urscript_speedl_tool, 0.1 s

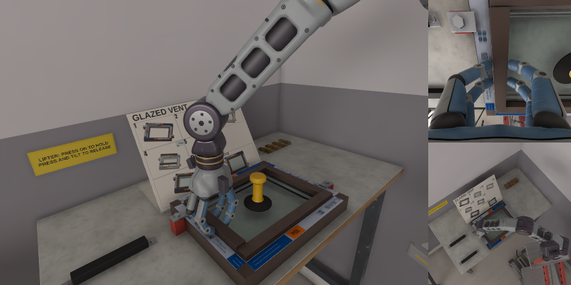R -24 375 441, -1 100 0, 79 1 61, 24, tips 19 -19 146, 18 21 146, -18 21 146, -18 -19 146. Base. Camera 429, -2 37 93, 100 6 0

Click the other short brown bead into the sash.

speedl(in_tool([-0.005, 0.000, -0.018, 0.00, 0.00, 0.00]), a=5)
rq_move(195)
set_thumb([0.000, -0.047, 0.006])
set_index([0.000, 0.047, 0.008])
set_middle([0.000, 0.040, 0.010])
set_ring([0.000, -0.031, -0.001])
set_base([0.000, 0.000, 0.00])
